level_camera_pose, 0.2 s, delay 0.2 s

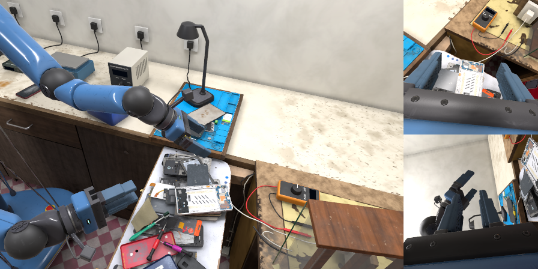R -128 554 407, 82 -1 57, 2 100 -1, 30. L 42 547 596, 75 64 13, 17 0 -99, 94. Camera 838, 5 66 75, 100 -8 0
R468639352582499557502600499030 L510637399575564513517500401094

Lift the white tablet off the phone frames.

R468649352 L510647399
